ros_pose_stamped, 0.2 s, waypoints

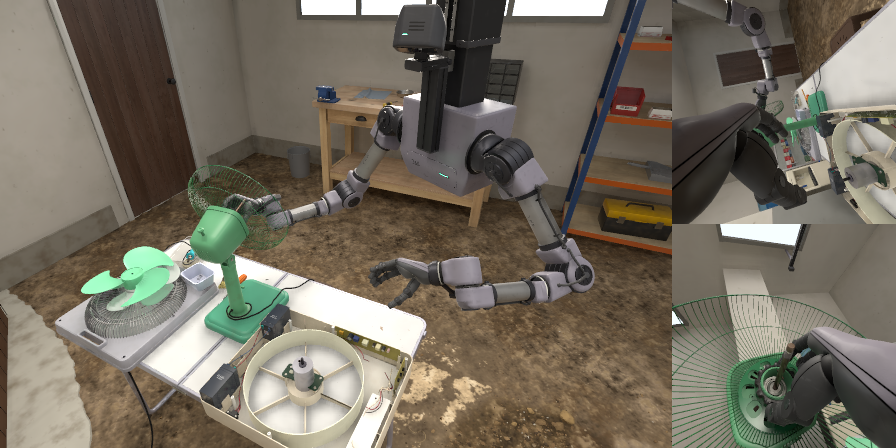R 634 -324 384, 65 76 -7, 58 -43 69, 37, tips 14 11 124, 23 80 126, 5 45 63, -12 43 56, -28 40 51. L 406 176 303, 86 -18 -47, 17 98 -7, 75, tips 15 -2 124, 25 -92 125, 5 -92 125, -15 -92 121, -37 -91 108. Base. Camera 930 771 1021, -45 -71 -53, -83 55 -3
right_pose: {position: {x: 0.6339, y: -0.3236, z: 0.3839}, orientation: {x: -0.501, y: -0.534, z: -0.681, w: 0.032}}
right_gripper: {position: 0.0366}
right_thumb: {thumb_x: 0.0139, thumb_y: 0.0110, thumb_z: 0.1245}
right_index: {index_x: 0.0235, index_y: 0.0800, index_z: 0.1259}
right_middle: {middle_x: 0.0050, middle_y: 0.0452, middle_z: 0.0627}
right_ring: {ring_x: -0.0118, ring_y: 0.0427, ring_z: 0.0561}
right_little: {little_x: -0.0277, little_y: 0.0400, little_z: 0.0508}
left_pose: {position: {x: 0.4065, y: 0.1761, z: 0.3032}, orientation: {x: 0.056, y: 0.857, z: -0.072, w: 0.508}}
left_gripper: {position: 0.0747}
left_thumb: {thumb_x: 0.0148, thumb_y: -0.0020, thumb_z: 0.1242}
left_index: {index_x: 0.0246, index_y: -0.0916, index_z: 0.1255}
left_middle: {middle_x: 0.0050, middle_y: -0.0917, middle_z: 0.1252}
left_ring: {ring_x: -0.0148, ring_y: -0.0919, ring_z: 0.1212}
left_little: {little_x: -0.0374, little_y: -0.0913, little_z: 0.1083}
base: {forward: 0.0000, left: 0.0000, turn_left: 0.000}

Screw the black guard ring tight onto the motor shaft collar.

right_pose: {position: {x: 0.6346, y: -0.3228, z: 0.3849}, orientation: {x: -0.501, y: -0.533, z: -0.681, w: 0.032}}
right_gripper: {position: 0.0217}
right_thumb: {thumb_x: 0.0169, thumb_y: 0.0296, thumb_z: 0.1224}
right_index: {index_x: 0.0217, index_y: 0.0639, index_z: 0.1236}
right_middle: {middle_x: 0.0050, middle_y: 0.0448, middle_z: 0.0626}
right_ring: {ring_x: -0.0116, ring_y: 0.0423, ring_z: 0.0560}
right_little: {little_x: -0.0275, little_y: 0.0401, little_z: 0.0507}
left_pose: {position: {x: 0.4066, y: 0.1758, z: 0.3033}, orientation: {x: 0.057, y: 0.856, z: -0.072, w: 0.508}}
left_gripper: {position: 0.0753}
left_thumb: {thumb_x: 0.0149, thumb_y: -0.0013, thumb_z: 0.1243}
left_index: {index_x: 0.0245, index_y: -0.0916, index_z: 0.1254}
left_middle: {middle_x: 0.0050, middle_y: -0.0919, middle_z: 0.1252}
left_ring: {ring_x: -0.0146, ring_y: -0.0920, ring_z: 0.1212}
left_little: {little_x: -0.0372, little_y: -0.0915, little_z: 0.1085}
base: {forward: 0.0000, left: -0.0001, turn_left: 0.000}
